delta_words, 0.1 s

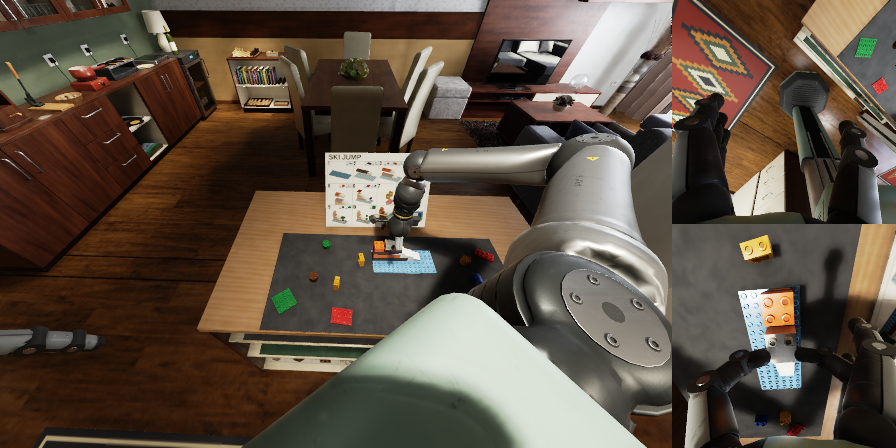R 197 627 473, -2 100 0, 1 0 100, 25, tips 0 -24 130, 23 78 145, 0 19 130, -23 78 145. L -372 306 36, 1 100 0, 84 -1 54, 126, tips 0 76 145, 23 -74 147, 0 -74 147, -23 -74 147. Base. Head -33 48. Camera 723, 0 74 67, 100 0 0

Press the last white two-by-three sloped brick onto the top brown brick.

R left 1 close 14t500519488i500501500m500474483r500500500 L right 0 B500500500 E500500
